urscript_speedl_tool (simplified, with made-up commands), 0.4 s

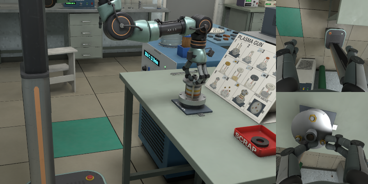R 244 434 1212, 0 100 0, 53 0 -85, 16, tips 0 -18 128, 12 15 130, -12 16 130. L -161 329 1729, 0 100 0, 33 0 -94, 126, tips 0 75 145, 12 -74 147, -12 -74 147. Base. Camera 554, 2 37 93, 100 -4 0

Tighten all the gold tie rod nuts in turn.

right: speedl(in_tool([0.000, 0.001, -0.007, 0.00, 0.01, -0.52]), a=5)
right: rq_move(223)
right: set_thumb([0.000, 0.014, -0.003])
right: set_index([0.000, -0.007, -0.003])
right: set_middle([0.000, -0.007, -0.003])
left: speedl(in_tool([0.000, 0.000, 0.000, 0.00, 0.00, 0.00]), a=5)
left: rq_move(0)
left: set_thumb([0.000, 0.000, 0.000])
left: set_index([0.000, 0.000, 0.000])
left: set_middle([0.000, 0.000, 0.000])
set_base([0.000, 0.000, 0.000])
